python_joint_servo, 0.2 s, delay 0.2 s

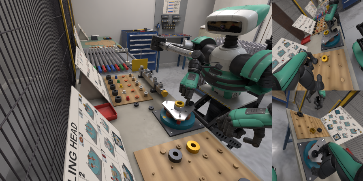R joints 111 24 -90 131 64 -74 73, 342 88 85, 0 0 -100, 76 65 0, 32, tips 15 18 124, 14 86 125, 6 43 74, -10 40 66, -21 39 59. L joints 59 101 -38 106 129 -74 -53, 416 390 143, 0 0 -100, -50 86 0, 23, tips 16 -20 106, 17 -73 107, 6 -44 74, -10 -40 67, -22 -39 60. Torso joints 191. Base. Camera 805 590 480, -29 -83 -48, -95 32 1
right.servo_j([1.931, 0.420, -1.573, 2.293, 1.116, -1.291, 1.268])
right.gripper.move(0.032)
right.move_thumb(0.015, 0.018, 0.124)
right.move_index(0.014, 0.086, 0.125)
right.move_middle(0.006, 0.043, 0.074)
right.move_ring(-0.010, 0.040, 0.066)
right.move_little(-0.021, 0.039, 0.059)
left.servo_j([1.034, 1.765, -0.672, 1.857, 2.250, -1.296, -0.918])
left.gripper.move(0.023)
left.move_thumb(0.016, -0.020, 0.106)
left.move_index(0.017, -0.073, 0.107)
left.move_middle(0.006, -0.044, 0.074)
left.move_ring(-0.010, -0.040, 0.067)
left.move_little(-0.022, -0.039, 0.060)
torso.move(0.191)
base.move(0.000, 0.000, 0.000)

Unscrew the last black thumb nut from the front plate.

right.servo_j([1.932, 0.349, -1.566, 2.286, 1.104, -1.323, 1.326])
right.gripper.move(0.027)
right.move_index(0.015, 0.075, 0.125)
right.move_middle(0.006, 0.044, 0.073)
left.servo_j([1.036, 1.770, -0.673, 1.860, 2.253, -1.293, -0.919])
left.gripper.move(0.024)
left.move_index(0.017, -0.074, 0.107)
